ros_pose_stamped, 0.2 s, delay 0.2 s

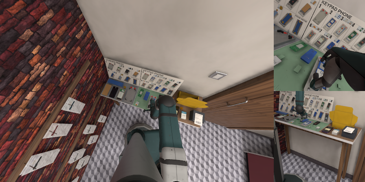R 112 468 47, -17 24 -96, 42 90 16, 29, tips 17 16 107, 16 77 107, 6 44 74. Base. Head 85 69. Camera -51 229 1077, 3 36 -93, 100 -8 0
pose: {position: {x: 0.1116, y: 0.4677, z: 0.0469}, orientation: {x: -0.204, y: -0.968, z: -0.103, w: 0.108}}
gripper: {position: 0.0293}
thumb: {thumb_x: 0.0166, thumb_y: 0.0162, thumb_z: 0.1073}
index: {index_x: 0.0160, index_y: 0.0773, index_z: 0.1074}
middle: {middle_x: 0.0064, middle_y: 0.0436, middle_z: 0.0742}
base: {forward: 0.0000, left: 0.0000, turn_left: 0.000}
head: {pan: 1.488, tilt: 1.200}

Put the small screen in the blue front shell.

pose: {position: {x: 0.1109, y: 0.4667, z: 0.0470}, orientation: {x: -0.204, y: -0.968, z: -0.103, w: 0.105}}
gripper: {position: 0.0295}
thumb: {thumb_x: 0.0165, thumb_y: 0.0159, thumb_z: 0.1074}
index: {index_x: 0.0162, index_y: 0.0781, index_z: 0.1079}
middle: {middle_x: 0.0064, middle_y: 0.0436, middle_z: 0.0739}
base: {forward: -0.0984, left: 0.0036, turn_left: -0.076}
head: {pan: 1.486, tilt: 1.200}
